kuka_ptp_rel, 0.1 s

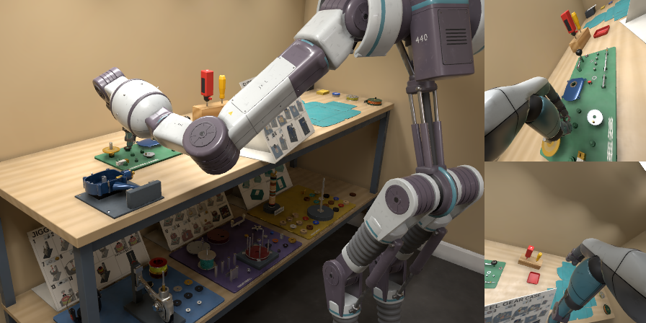R joints 119 21 -63 112 70 -114 81, 597 68 567, 0 0 -100, 100 0 0, 119, tips 21 -14 152, 30 130 154, 6 130 155. L joints 14 49 26 89 74 -74 -44, 563 673 67, 4 -1 -100, -90 43 -4, 3, tips 21 -41 153, 24 -75 155, 9 -54 79. Torso joints 500. Base. Camera -923 989 584, 83 -42 -37, -44 -90 3

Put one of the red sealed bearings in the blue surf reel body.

L: PTP_REL {A1 0.18, A2 0.20, A3 0.02, A4 -0.27, A5 0.16, A6 -0.13, A7 -0.12}
L: GRIP(0.0)
